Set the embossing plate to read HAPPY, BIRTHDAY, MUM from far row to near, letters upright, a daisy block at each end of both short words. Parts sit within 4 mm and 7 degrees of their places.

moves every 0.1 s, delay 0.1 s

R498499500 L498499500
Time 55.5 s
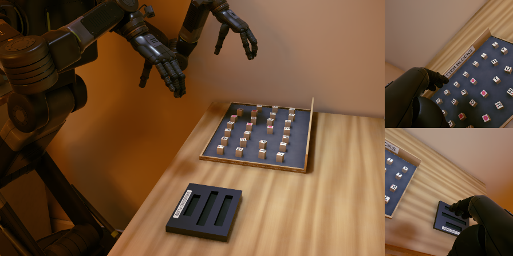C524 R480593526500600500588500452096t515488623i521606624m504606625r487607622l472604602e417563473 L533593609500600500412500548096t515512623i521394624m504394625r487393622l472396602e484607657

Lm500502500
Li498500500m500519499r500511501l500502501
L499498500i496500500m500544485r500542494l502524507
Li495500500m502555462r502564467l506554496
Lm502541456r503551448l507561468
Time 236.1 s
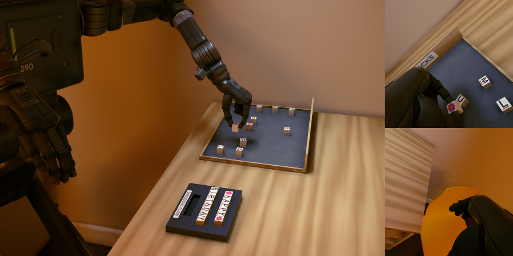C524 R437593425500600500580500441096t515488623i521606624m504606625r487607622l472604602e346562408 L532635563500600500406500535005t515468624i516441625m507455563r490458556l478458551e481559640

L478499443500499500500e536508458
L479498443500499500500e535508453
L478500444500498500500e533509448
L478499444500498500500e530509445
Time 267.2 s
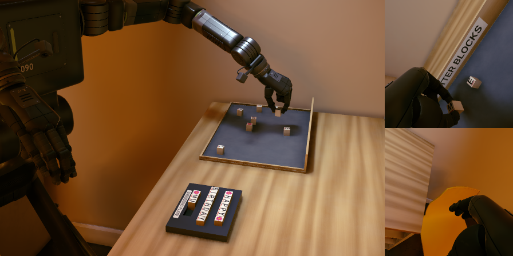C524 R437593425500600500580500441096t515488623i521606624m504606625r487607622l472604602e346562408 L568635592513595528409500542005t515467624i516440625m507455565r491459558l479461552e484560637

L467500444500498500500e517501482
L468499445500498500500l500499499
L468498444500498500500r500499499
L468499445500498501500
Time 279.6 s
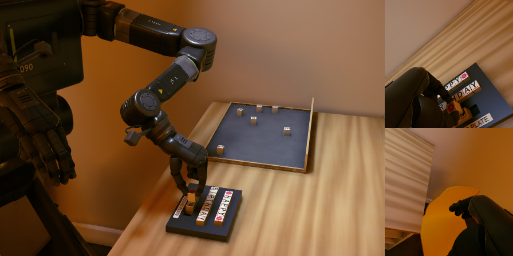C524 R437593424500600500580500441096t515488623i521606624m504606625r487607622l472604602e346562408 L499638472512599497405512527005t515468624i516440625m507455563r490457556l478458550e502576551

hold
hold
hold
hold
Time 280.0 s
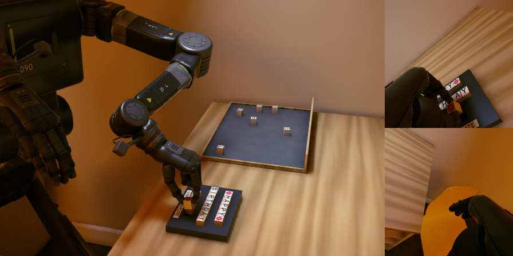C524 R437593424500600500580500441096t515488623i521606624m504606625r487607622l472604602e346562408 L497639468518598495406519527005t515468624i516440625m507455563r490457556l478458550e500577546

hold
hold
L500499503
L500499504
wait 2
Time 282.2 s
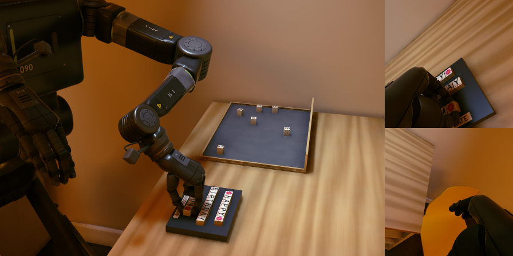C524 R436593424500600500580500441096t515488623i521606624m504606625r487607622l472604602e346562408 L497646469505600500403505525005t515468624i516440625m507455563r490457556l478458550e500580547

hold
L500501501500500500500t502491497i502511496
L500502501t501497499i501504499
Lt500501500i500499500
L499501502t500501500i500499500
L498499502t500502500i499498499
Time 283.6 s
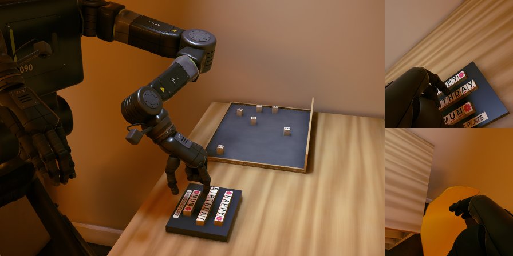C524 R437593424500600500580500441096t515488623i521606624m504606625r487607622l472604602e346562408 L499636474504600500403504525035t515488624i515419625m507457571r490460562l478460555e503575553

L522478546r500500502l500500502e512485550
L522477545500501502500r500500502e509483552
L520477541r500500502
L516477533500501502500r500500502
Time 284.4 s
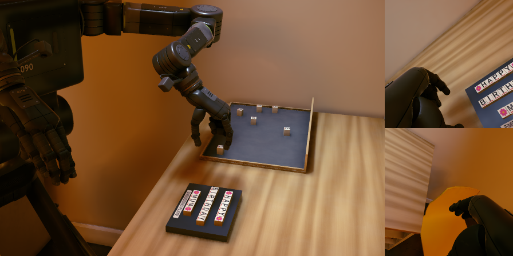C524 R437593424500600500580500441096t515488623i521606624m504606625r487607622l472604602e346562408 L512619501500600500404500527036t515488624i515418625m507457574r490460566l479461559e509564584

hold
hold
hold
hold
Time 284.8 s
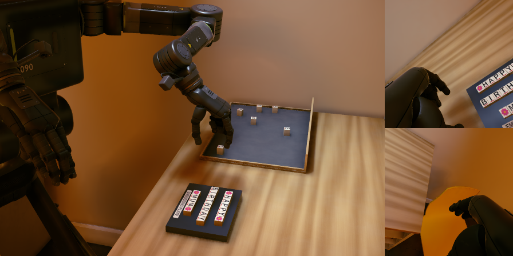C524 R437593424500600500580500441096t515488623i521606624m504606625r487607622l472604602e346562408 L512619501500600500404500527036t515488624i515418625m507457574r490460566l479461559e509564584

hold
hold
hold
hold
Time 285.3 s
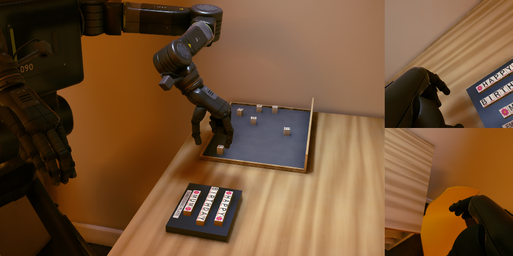C524 R437593424500600500580500441096t515488623i521606624m504606625r487607622l472604602e346562408 L512619501500600500404500527036t515488624i515418625m507457574r490460566l479461559e509564584

hold
hold
hold
hold
hold
hold
hold
hold
hold
hold
hold
L500499501
done
